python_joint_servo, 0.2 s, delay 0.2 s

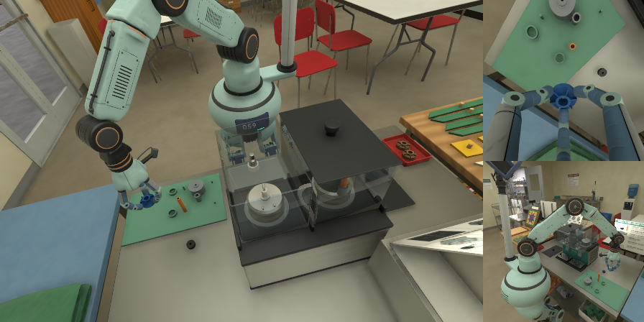R joints 45 40 87 7 47 -61, 386 -403 885, 0 -1 -100, 98 21 0, 37, tips 0 -26 146, 22 13 146, -23 14 146. Torso joints 269. Base. Camera 868 -132 1418, -71 5 -70, 21 97 -15
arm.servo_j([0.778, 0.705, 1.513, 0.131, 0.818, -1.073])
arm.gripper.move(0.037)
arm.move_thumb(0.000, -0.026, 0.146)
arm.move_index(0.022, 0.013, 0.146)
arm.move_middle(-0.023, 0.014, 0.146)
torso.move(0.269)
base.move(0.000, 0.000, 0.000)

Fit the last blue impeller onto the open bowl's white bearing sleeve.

arm.servo_j([0.647, 0.515, 1.568, 0.110, 0.944, -0.916])
arm.gripper.move(0.022)
arm.move_thumb(0.000, -0.015, 0.142)
arm.move_index(0.011, 0.005, 0.141)
arm.move_middle(-0.011, 0.007, 0.141)
